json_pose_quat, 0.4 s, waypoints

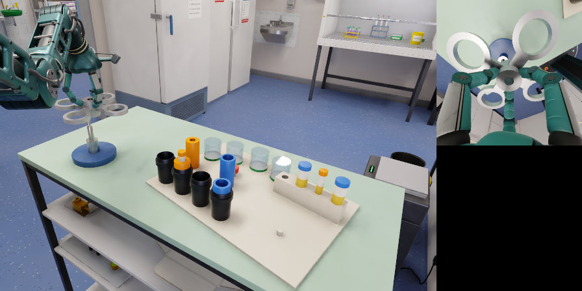R 589 328 204, 0 0 -100, -95 -31 0, 37, tips 0 -29 151, 24 14 152, -21 12 150. Base. Camera -14 -369 528, 80 36 -48, 42 -90 3
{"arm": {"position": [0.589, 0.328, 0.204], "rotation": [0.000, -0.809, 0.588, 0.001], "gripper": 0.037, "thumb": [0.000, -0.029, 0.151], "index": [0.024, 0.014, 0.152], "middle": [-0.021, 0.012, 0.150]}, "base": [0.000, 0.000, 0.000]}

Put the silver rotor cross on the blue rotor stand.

{"arm": {"position": [0.591, 0.356, 0.191], "rotation": [0.005, -0.825, 0.565, -0.001], "gripper": 0.023, "thumb": [0.000, -0.003, 0.138], "index": [0.004, -0.005, 0.140], "middle": [-0.001, -0.008, 0.135]}}
